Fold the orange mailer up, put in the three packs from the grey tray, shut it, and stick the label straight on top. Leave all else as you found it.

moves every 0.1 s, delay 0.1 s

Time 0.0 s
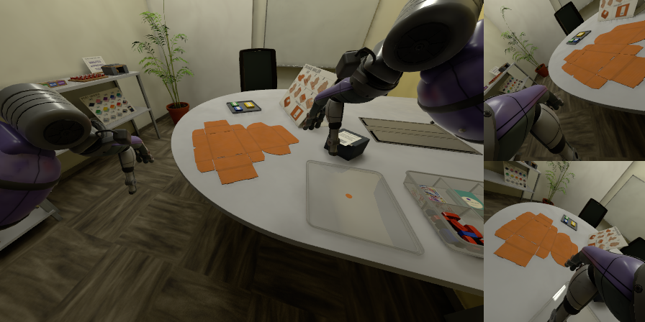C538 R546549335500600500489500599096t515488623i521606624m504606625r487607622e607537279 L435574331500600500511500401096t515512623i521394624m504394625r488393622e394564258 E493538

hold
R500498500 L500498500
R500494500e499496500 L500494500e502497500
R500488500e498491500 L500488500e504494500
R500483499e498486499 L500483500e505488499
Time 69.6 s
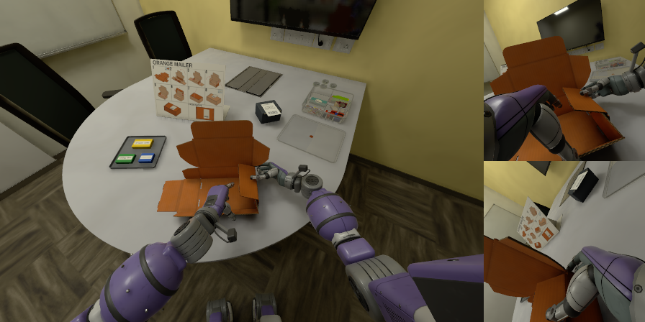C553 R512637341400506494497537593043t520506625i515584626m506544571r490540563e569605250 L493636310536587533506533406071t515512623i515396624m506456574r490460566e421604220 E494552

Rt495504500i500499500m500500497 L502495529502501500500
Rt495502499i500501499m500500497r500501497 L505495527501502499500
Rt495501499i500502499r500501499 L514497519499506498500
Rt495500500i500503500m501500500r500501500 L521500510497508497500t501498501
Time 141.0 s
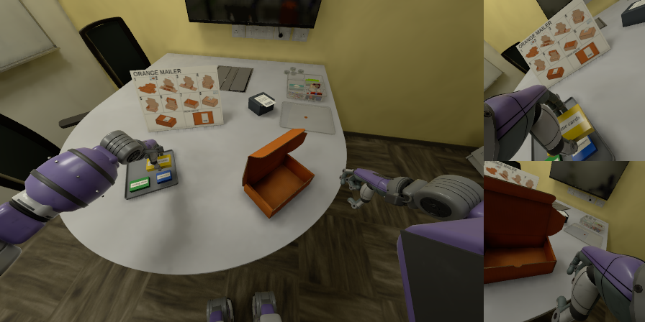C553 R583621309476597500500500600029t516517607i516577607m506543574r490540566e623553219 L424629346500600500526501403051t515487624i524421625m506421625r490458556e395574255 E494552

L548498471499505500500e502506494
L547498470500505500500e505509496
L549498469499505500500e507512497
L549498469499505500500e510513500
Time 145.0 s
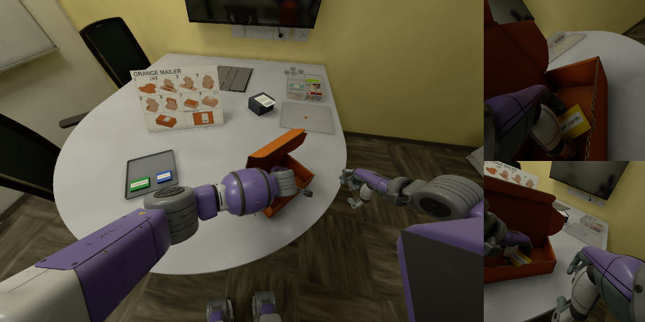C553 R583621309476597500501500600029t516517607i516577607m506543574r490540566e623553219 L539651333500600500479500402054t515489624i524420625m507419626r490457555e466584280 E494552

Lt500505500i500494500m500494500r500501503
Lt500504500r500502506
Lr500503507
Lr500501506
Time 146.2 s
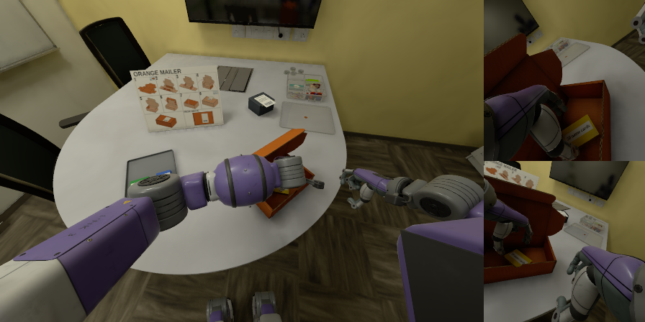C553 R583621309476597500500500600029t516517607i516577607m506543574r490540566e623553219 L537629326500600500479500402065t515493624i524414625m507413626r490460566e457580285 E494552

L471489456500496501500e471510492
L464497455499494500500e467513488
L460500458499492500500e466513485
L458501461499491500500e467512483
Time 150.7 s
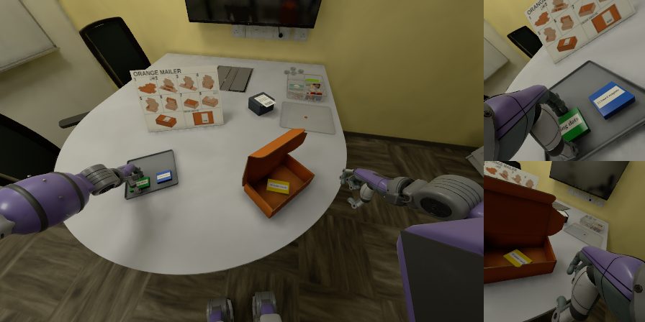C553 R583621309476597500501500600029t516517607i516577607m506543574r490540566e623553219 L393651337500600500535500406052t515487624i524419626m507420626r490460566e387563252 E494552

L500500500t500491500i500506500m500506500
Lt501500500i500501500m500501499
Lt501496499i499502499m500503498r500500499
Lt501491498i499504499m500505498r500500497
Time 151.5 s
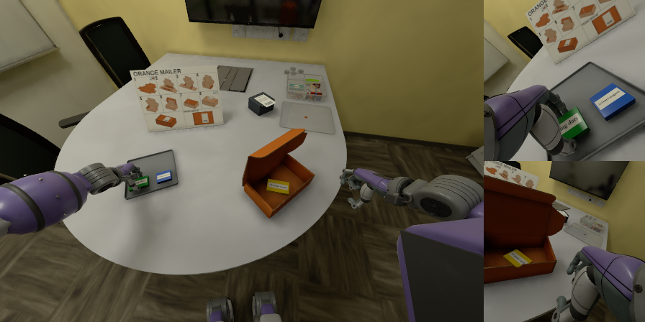C553 R583621309476597500500500600029t516517607i516577607m506543574r490540566e623553218 L393648337500600500535500406046t515484624i524424625m506424625r490460562e386562251 E494552

L500474500m500506499r500500497
L500483501
Lr500499497
hold
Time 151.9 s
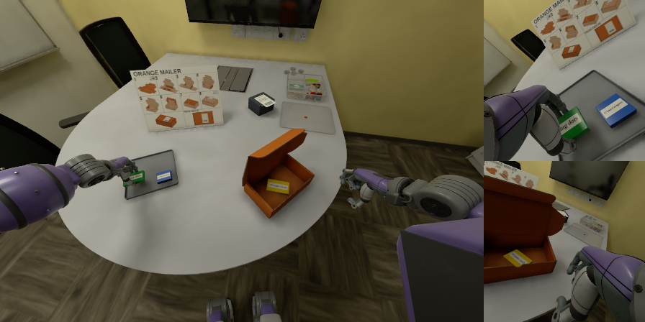C553 R583621309476597500501500600029t516517607i516577607m506543574r490540566e623553219 L393640337500600500535500406045t515484624i524424625m506424625r490459558e383557249 E494552

hold
L506483498500501500500t500488499r500499499
L514468495500502500500e492483493
L530471489500503500500
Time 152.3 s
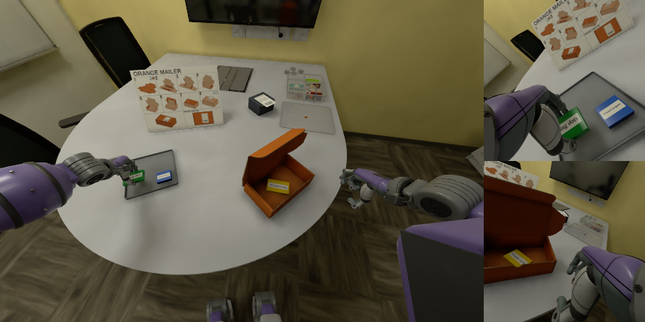C553 R583621309476597500500500600029t516517607i516577607m506543574r490540566e623553218 L395633336500600500534500406045t515484624i524424625m506424625r490458556e382554247 E494552

L544488482499504500500r500499499
L552497480500505500500
L553497480500505500500
L555498479500505499500
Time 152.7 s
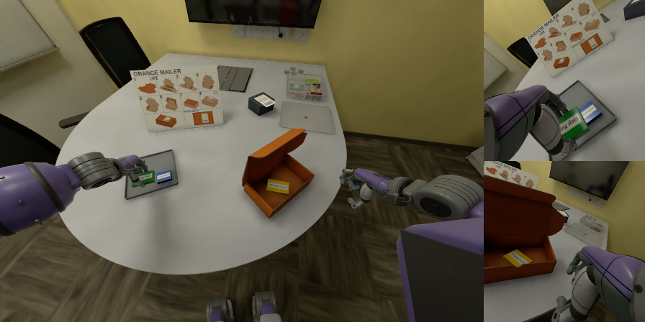C553 R583621309476597500501500600029t516517607i516577607m506543574r490540566e623553219 L415630329499600500528501404045t514484624i524424625m506424625r490457556e381555246 E494552

L554497480499505499500e506508508
L554497480499505500500e508510512
L553497480500505500500e510513514
L555498479500505500500e513518515
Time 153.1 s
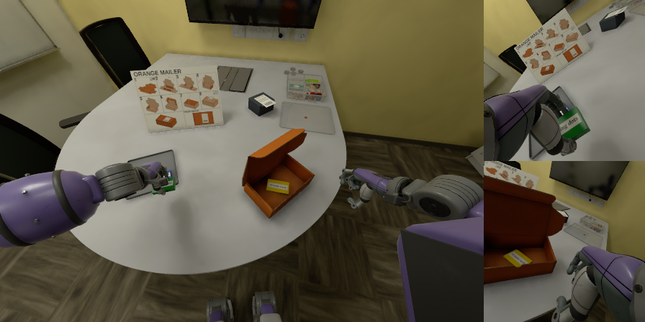C553 R583621310476597500500500600029t516517607i516577607m506543574r490540566e623553219 L434629321500600500522500402045t514484624i524424625m506424625r490457556e384558249 E494552

L553497480500505500500e516519517
L554497480499506500500e520521520
L554498479499506500500e523522521
L553497480500505500500e527523522
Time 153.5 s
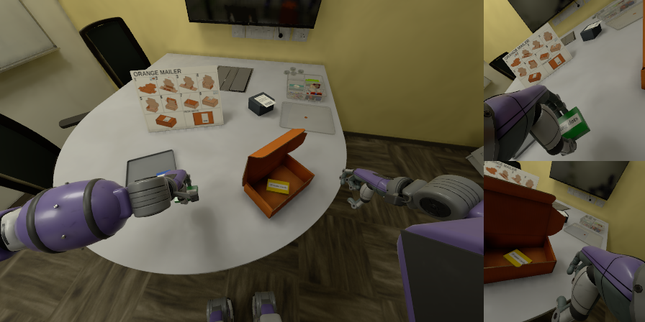C553 R583621309476597500500500600029t516517607i516577607m506543574r490540566e623553219 L459627311500600500513500401045t514484624i524424625m506424625r490457556e393568258 E494552

L554497480500505500500e532524522
L553498479500505500500e536525522
L554497479500505499500e540524522
L554498479499505500500e543523521
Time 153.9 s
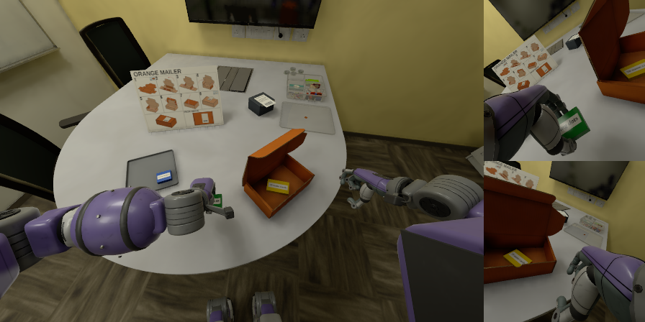C553 R583621309476597500501500600029t516517607i516577607m506543574r490540566e623553219 L478626304500600500507500400045t514484624i524424625m506424625r490457556e403575265 E494552

L553497481499505500500e547521519
L552497486500506500500e547517516
L551498493500506500500e546513515
L548498504500506500500e543506516
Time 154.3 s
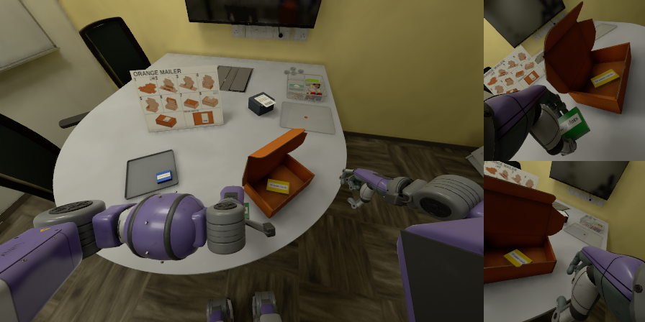C553 R583621310476597500501500600029t516517607i516577607m506543574r490540566e623553219 L502625297500600500499500400045t514484624i524424625m506424625r490457556e426585274 E494552

L546500514500506499500e540501516
L543500526500507499500e535495516
L541500535500508500500e532491516
L539500540500508500500e532488516
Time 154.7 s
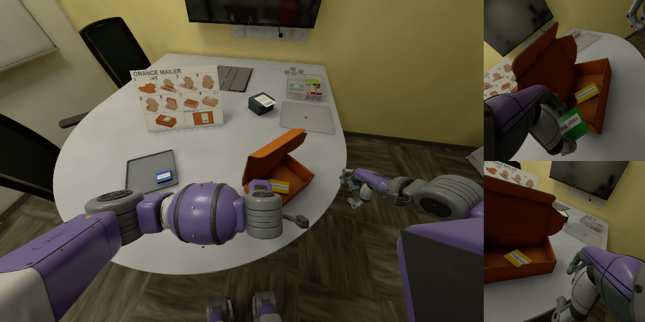C553 R583621309476597500501500600029t516517607i516577607m506543574r490540566e623553219 L520625306499600500489500401045t514484624i524424625m506424625r490457556e442584281 E494552

L539502542500507499500e532488514
L535507541500506499500e530489511
L530514541501505499500e529491507
L522526540501503499500e526496502
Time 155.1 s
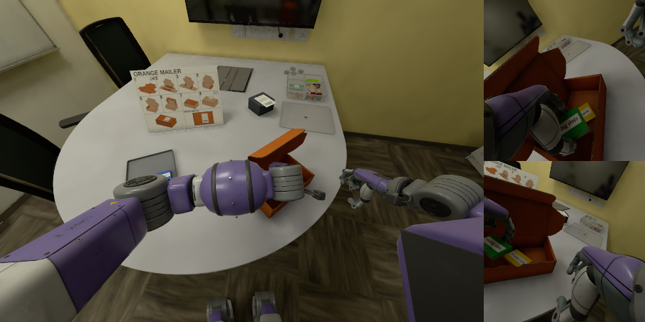C553 R583621309476597500501500600029t516517607i516577607m506543574r490540566e623553219 L534627320499600499481499402045t514484624i524424625m506424625r490457556e452580285 E494552

L515534537
L506537523t502488499i499505500
L500533511
L497526503
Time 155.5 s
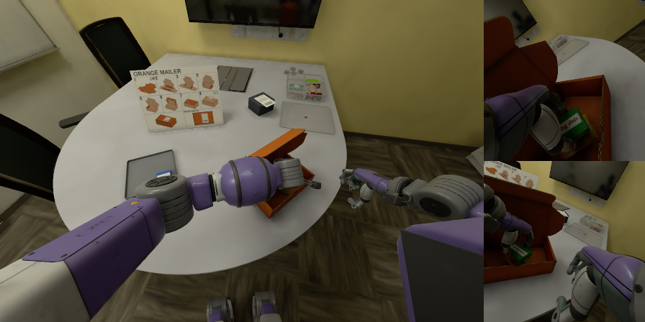C553 R583621309476597500500500600029t516517607i516577607m506543574r490540566e623553219 L539642333500600499479499402045t515484625i523424625m506424625r490457556e463581283 E494552

L498517500
L499508500
L500503500
hold
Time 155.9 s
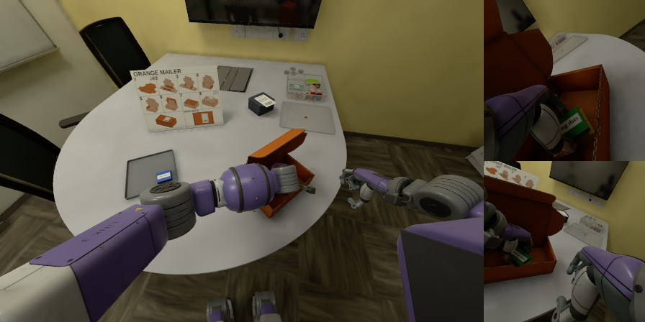C553 R583621309476597500501500600029t516517607i516577607m506543574r490540566e623553219 L539646333500600500479500402045t516484625i523423626m506424625r490457556e464582282 E494552

Lt500489498i500506499
Lt500491499i500505499m500505499
Lt500497500i500501500m500502500
Lt501500500i500499500m500499500
Lt500501500i500498500m500498500
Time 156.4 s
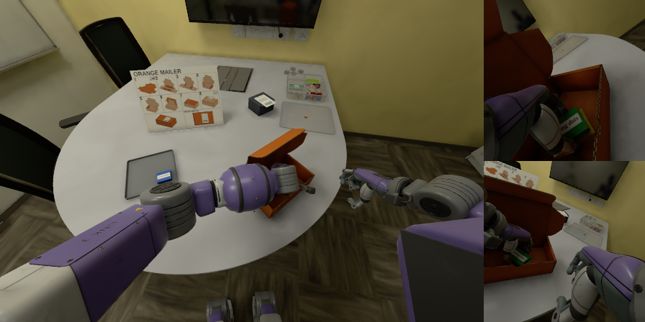C553 R583621309476597500501500600029t516517607i516577607m506543574r490540566e623553219 L539646333500600500479500402047t516485625i524423626m506423626r490457556e464582282 E494552

Lt500501500i500498500m500498500
Lt500502500i500498500m500498500
Lt500505500i500495500m500495500r500501502
Lt500505500i500494500m500494500r500501505
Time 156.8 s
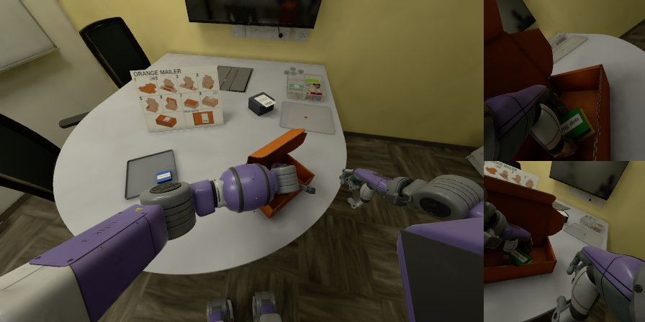C553 R583621309476597500501500600029t516517607i516577607m506543574r490540566e623553219 L539646333500600500479500402053t516488625i524419625m506420626r490457556e464582282 E494552

Lr500503506
Lr500502506
L500499500r500501505
L500490500
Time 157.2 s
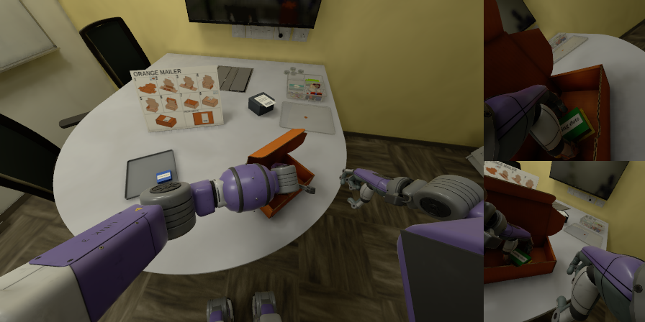C553 R583621309476597500500500600029t516517607i516577607m506543574r490540566e623553219 L539646333500600500479500402061t516491625i524415625m506416626r490460563e464582282 E494552

L500478499r500500502e494492508
L500463495e490488511
L498457488e488489510
L492463473e481496505
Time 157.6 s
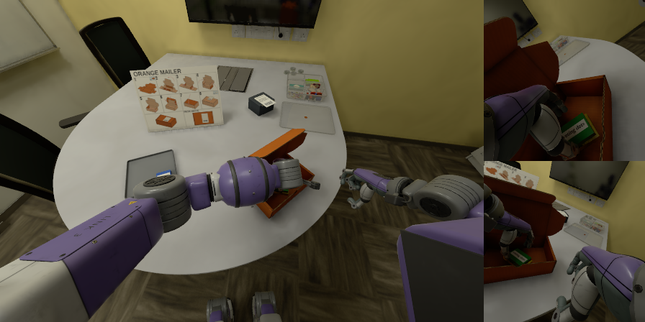C553 R583621309476597500500500600029t516517607i516577607m506543574r490540566e623553219 L539633331500600500479500402061t516491625i524415625m506415626r490460566e460579285 E494552

L483477460500499500500e475505499
L472488454500497501500t499500500e470511493
L465495456499494501500e468512489
L460499457499493501500e466513486
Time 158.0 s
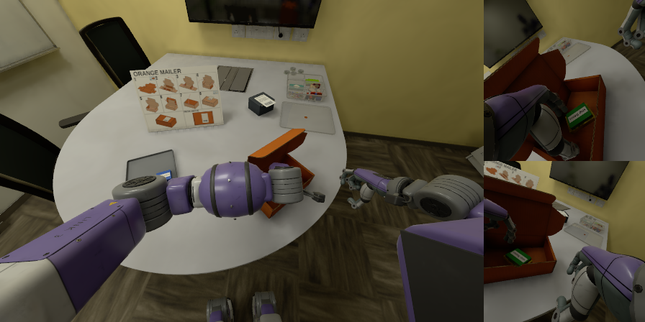C553 R583621309476597500500500600029t516517607i516577607m506543574r490540566e623553219 L528626314500600501484501401061t515491625i524415625m506415626r490460566e448582283 E494552

L459501459499492500500e467512484
L456501463499492500500e465510483
L456502472499492501500t500502500i500498500m500497500e465506483
L453504484499492501500e462502483
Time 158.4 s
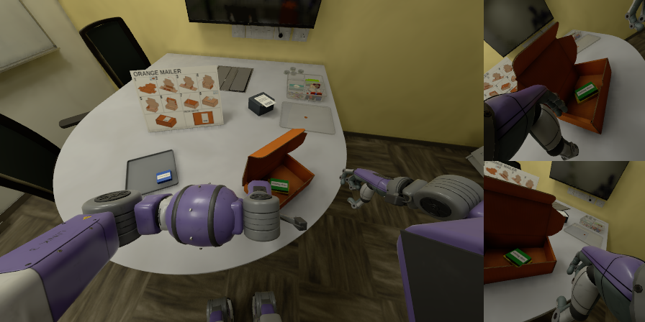C553 R583621309476597500500500600029t516517607i516577607m506543574r490540566e623553219 L511626299500600500494500400062t515492625i524415625m506415626r490460566e434586277 E494552

L452504497500492501500e459496485
L451505510500493500500e457490486
L451505521499494500500e457485487
L449506527499494500500e459482487
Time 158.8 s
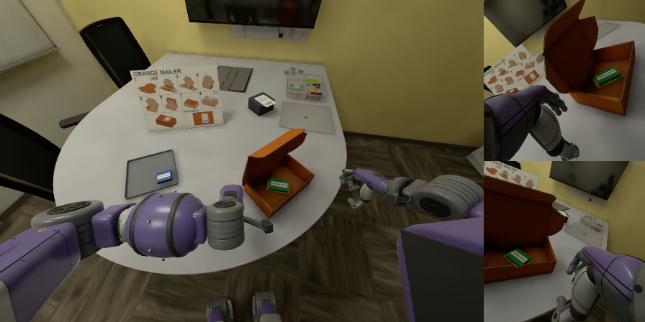C553 R583621309476597500500500600029t516517607i516577607m506543574r490540566e623553219 L491628302500600500504500400065t515493625i524413625m506413626r490460566e416582271 E494552

L449506529500494501500e462480486
L448506530500494500500e466480485
L450505529500494500500e470480486
L450506529500494500500e474482487
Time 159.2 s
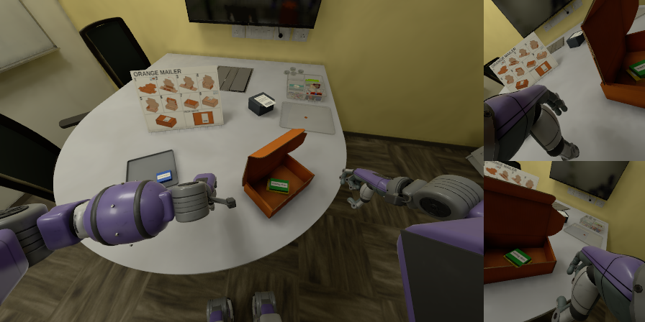C553 R583621309476597500500500600029t516517607i516577607m506543574r490540566e623553219 L473630313500600499512499401065t515493625i524413625m506413626r490460566e405576266 E494552

L450505529501494500500e478482487
L449505529501494500500e481484488
L449505529500494500500e484485490
L450506528500494500500e488488493
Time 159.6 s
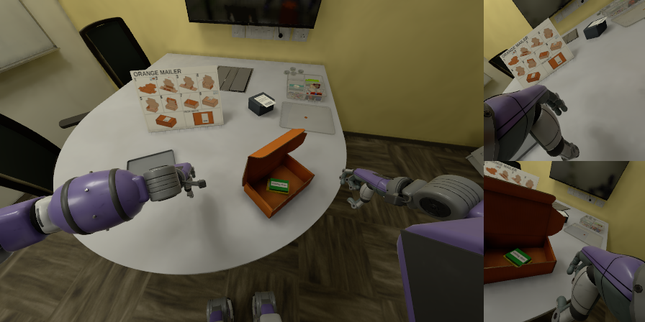C553 R583621309476597500501500600029t516517607i516577607m506543574r490540566e623553219 L450633326500600499521499402065t515493625i524413625m506413626r490460566e393567260 E494552

L450504529501493500500e491489495
L450505529500494500500
L449505529500494500500
L449506529500494501500
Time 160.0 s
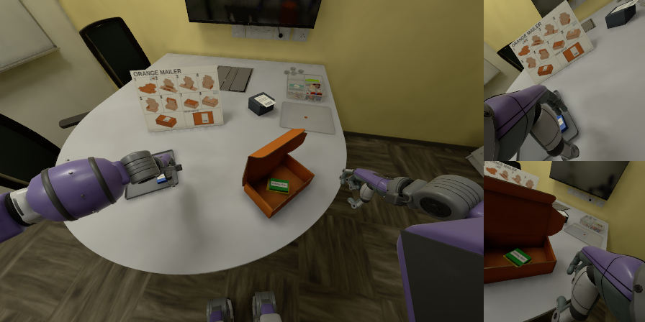C553 R583621309476597500500500600029t516517607i516577607m506543574r490540566e623553219 L431635337500600499528499404065t515493625i524413625m506413626r490460566e391564259 E494552

L453505527501494501500
L471503517
L488501507
hold
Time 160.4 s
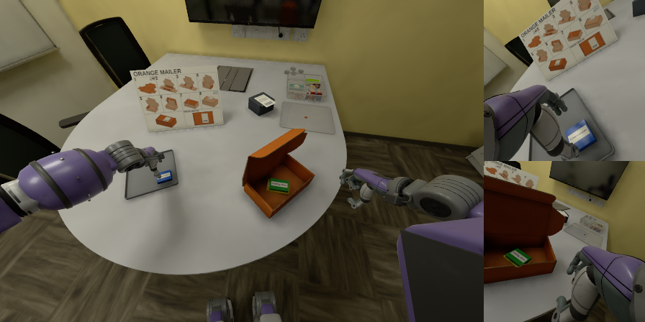C553 R583621309476597500501500600029t516517607i516577607m506543574r490540566e623553219 L416636346500600500535500406065t515493625i524413625m506413626r490460566e391563260 E494552

hold
L501500499
hold
L500510500t500501500i500499500
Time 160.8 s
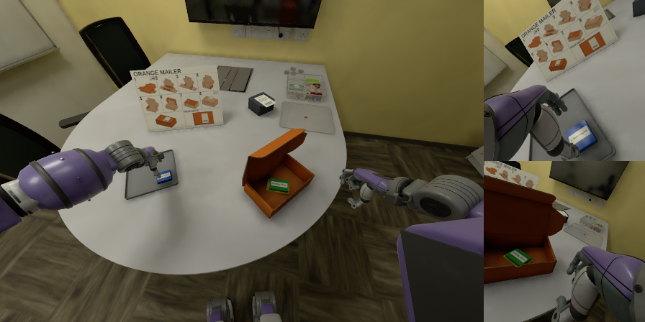C553 R583621309476597500501500600029t516517607i516577607m506543574r490540566e623553219 L416636346500600500535500406065t515493625i524413625m506413626r490460566e391563260 E494552

L500526501e508509505
L500533500500499500500
L500525501
L500518500500500500500
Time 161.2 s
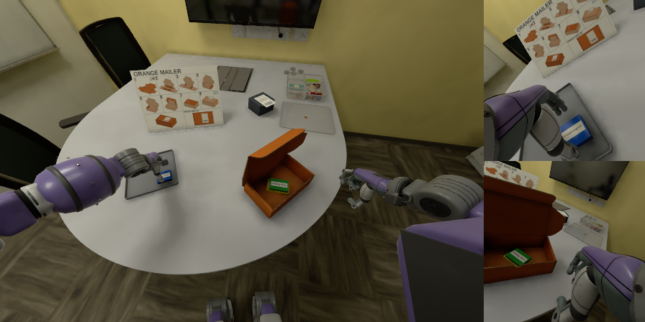C553 R583621309476597500501500600029t516517607i516577607m506543574r490540566e623553219 L416647346500600500535500406067t515494625i524413625m506413626r490460566e394567261 E494552

L500514500
L500511499
hold
L500501500
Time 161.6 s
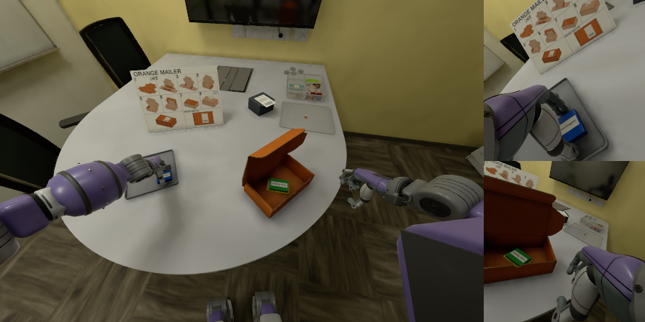C553 R583621309476597500500500600029t516517607i516577607m506543574r490540566e623553219 L416651346500600500535500406067t515494625i524413625m506413626r490460566e396569262 E494552

hold
Lt500496500i500505500m500506500
Lt500490500i500511500m500511500
Lt500489500i500512500m500512500
Lt500490500i500511500m500511500
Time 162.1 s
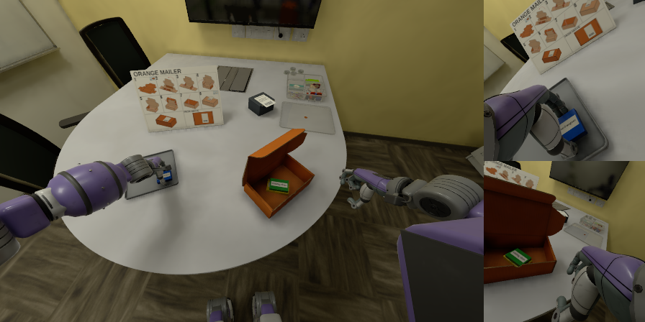C553 R583621309476597500500500600029t516517607i516577607m506543574r490540566e623553219 L416651346500600500535500406049t515486625i524422626m506422626r490460566e396569262 E494552

Lt501500500i500505500m500501500
Lt501498499i500501499m500501499
Lt501492498i499501499m500503498r500499498
Lt501487498i499503499m500505498r500500497
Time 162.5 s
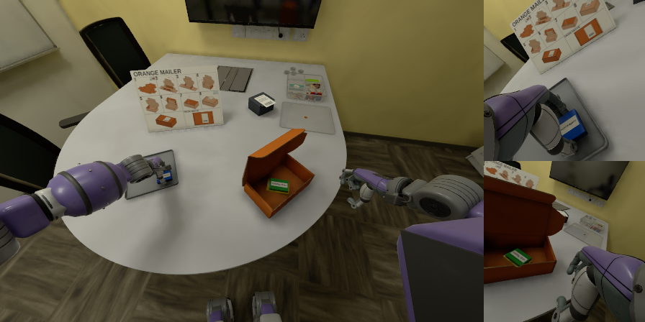C553 R583621309476597500500500600029t516517607i516577607m506543574r490540566e623553219 L416651346500600500535500406047t515486624i524424625m507424625r490460565e396569262 E494552

L500494501t500489499i499505500r500500497
L500483501t500488499i500507499m500507499r500500497
L499475500t500489499r500500497
L500473499r500500497
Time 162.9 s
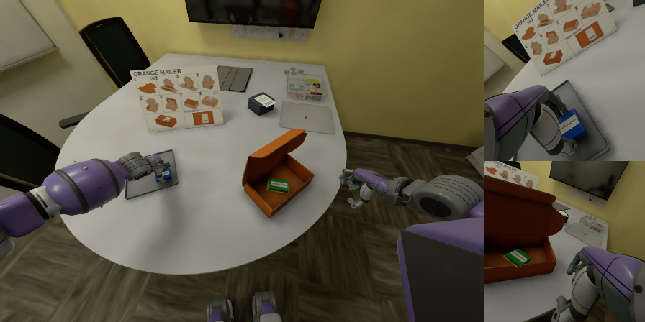C553 R583621309476597500500500600029t516517607i516577607m506543574r490540566e623553219 L416647347500600500535500406046t515485624i524425625m507425625r490460561e395568261 E494552

L500478500
L501489501t500488499r500499497
L500497500
hold
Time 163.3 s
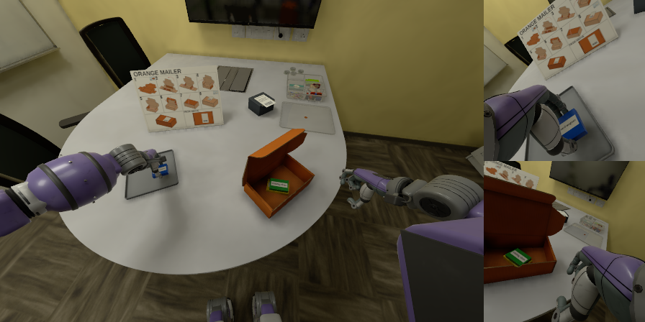C553 R583621309476597500501500600029t516517607i516577607m506543574r490540566e623553219 L416640346500600500535500406046t515486624i524425625m507425625r490459558e392564260 E494552

Li499505500r500499499
L503491498
L508474495500501500500e492487498
L521469489500502500500r500499499e491486497
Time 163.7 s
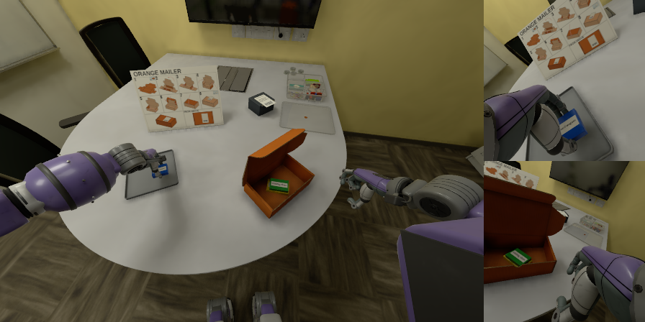C553 R583621309476597500500500600029t516517607i516577607m506543574r490540566e623553219 L416637346500600500535500406046t515485624i524425626m507425625r490458557e392564260 E494552

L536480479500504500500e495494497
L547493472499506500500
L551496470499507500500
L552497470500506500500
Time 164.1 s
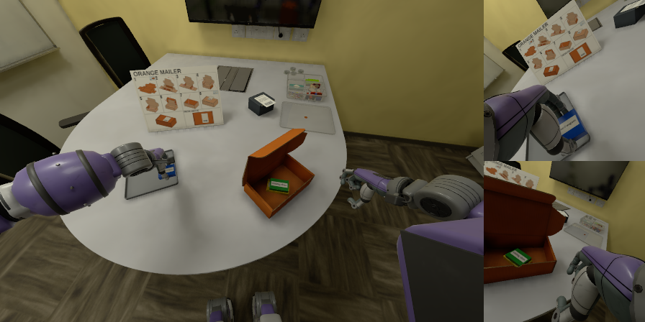C553 R583621309476597500500500600029t516517607i516577607m506543574r490540566e623553219 L434629335500600500528500404046t515485624i524425626m507425625r490457556e390562259 E494552

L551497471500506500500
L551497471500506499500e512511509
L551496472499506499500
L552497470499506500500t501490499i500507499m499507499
